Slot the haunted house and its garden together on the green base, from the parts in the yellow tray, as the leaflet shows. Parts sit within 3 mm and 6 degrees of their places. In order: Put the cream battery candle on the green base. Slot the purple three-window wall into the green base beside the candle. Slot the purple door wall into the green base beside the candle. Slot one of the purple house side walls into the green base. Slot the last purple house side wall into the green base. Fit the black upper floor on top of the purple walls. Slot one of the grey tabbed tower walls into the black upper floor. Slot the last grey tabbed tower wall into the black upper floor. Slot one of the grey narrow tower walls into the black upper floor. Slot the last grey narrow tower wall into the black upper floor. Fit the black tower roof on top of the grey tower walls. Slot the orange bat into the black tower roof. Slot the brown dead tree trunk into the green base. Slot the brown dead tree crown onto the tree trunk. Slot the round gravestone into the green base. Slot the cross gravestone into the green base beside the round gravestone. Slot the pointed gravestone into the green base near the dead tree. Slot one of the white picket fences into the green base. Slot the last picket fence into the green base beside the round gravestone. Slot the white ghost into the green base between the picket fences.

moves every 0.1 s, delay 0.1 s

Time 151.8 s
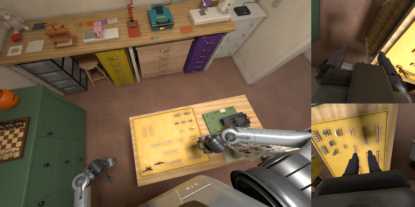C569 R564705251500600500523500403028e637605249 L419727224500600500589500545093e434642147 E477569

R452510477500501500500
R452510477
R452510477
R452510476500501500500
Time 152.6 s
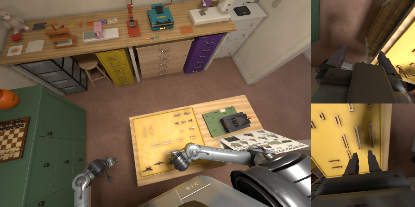C569 R522715230500600500522500402028e605641236 L419727224500600500589500545093e434642147 E477569

R453510477
R453510477
R453512477
R453514477500501501500
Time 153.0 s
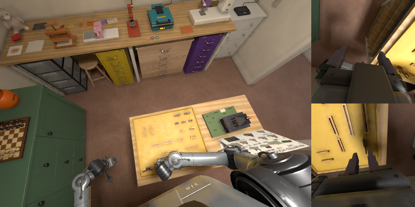C569 R503719221501600500521500402028e590647237 L419727224500600500589500545093e434642147 E477569

R455516478
R460519481
R471519486
R484517492
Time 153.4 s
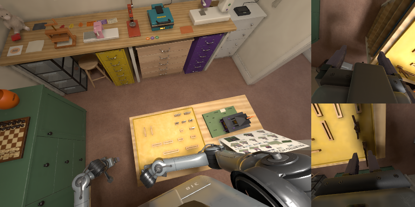C569 R485727212500600501520501402028e568651239 L419727224500600500589500545093e434642147 E477569

R494511497
hold
hold
hold
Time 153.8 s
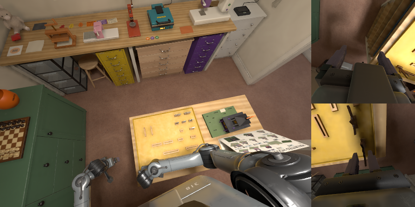C569 R482730211500600500520500402028e562651239 L419727224500600500589500545093e434642147 E477569

R500511498
R499522497
R499523499
R500518500
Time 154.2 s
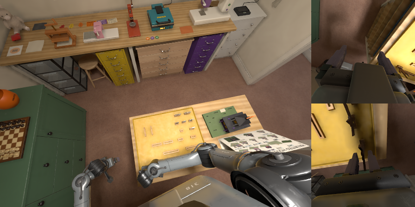C569 R481738210500600500520500402028e559651241 L419727224500600500589500545093e434642147 E477569

R501510500
hold
hold
R500500501500500500472
hold
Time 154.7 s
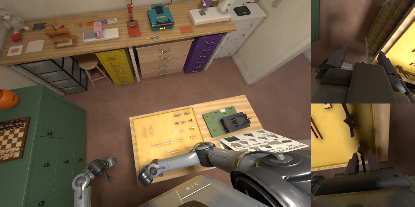C569 R482740210500600500520500402028e558651241 L419727224500600500589500545093e434642147 E477569

R500500500
hold
hold
hold
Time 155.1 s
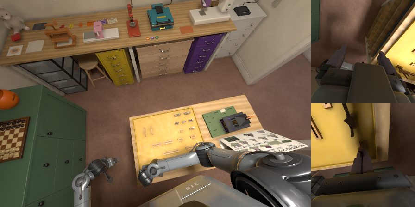C569 R481740211500600500520500402005e558651241 L419727224500600500589500545093e434642147 E477569

hold
hold
R500489500
R501476500
R502463500
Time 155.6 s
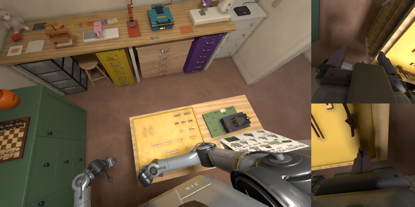C569 R482735211500600500520500402005e560651241 L419727224500600500589500545093e434642147 E477569

R505454502
R514453507
R524458512
R535468518
